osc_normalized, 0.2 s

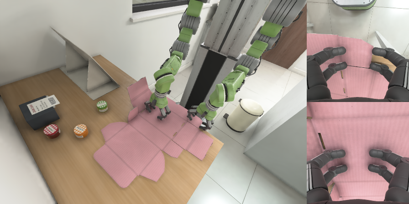R 533 -52 -1, 2 0 -100, 1 100 0, 44, tips 19 -31 130, 18 29 129, -18 29 130, -18 -31 130. L 422 147 3, 1 -17 -99, 1 99 -17, 50, tips 19 35 131, 18 -31 131, -18 -31 131, -18 34 130. Base. Camera 981 201 619, -59 -37 -72, -63 77 11

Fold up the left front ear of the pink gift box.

[-0.001, 0.002, 0.000, 0.000, 0.000, 0.000, 0.24, -0.001, 0.000, 0.006, 0.000, 0.000, 0.000, 0.000, 0.000, 0.000, 0.000, 0.000, 0.000, 0.002, -0.003, 0.034, 0.060, 0.000, 0.002, 0.45, 0.000, 0.000, 0.000, 0.000, 0.000, 0.000, 0.000, 0.000, 0.000, 0.000, 0.000, 0.000, 0.000, 0.000, 0.000]
